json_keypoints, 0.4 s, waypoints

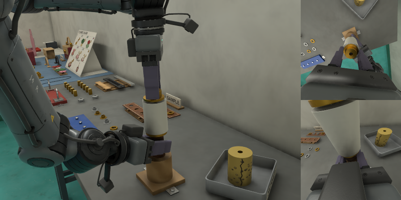R 308 -55 98, 87 36 -34, 38 -93 0, 34. L 303 -57 235, 0 0 -100, -48 -88 0, 45. Base. Camera 67 -605 417, 36 87 -33, 91 -41 -7
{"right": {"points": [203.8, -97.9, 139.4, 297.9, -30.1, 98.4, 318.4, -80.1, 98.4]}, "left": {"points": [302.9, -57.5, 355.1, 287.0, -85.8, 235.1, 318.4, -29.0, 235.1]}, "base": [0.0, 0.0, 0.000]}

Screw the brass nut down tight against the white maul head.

{"right": {"points": [204.2, -97.2, 140.4, 300.4, -34.8, 99.0, 316.5, -74.1, 99.1]}, "left": {"points": [303.4, -56.6, 355.4, 314.7, -87.1, 235.4, 291.1, -26.7, 235.4]}, "base": [-0.3, 0.1, 0.000]}
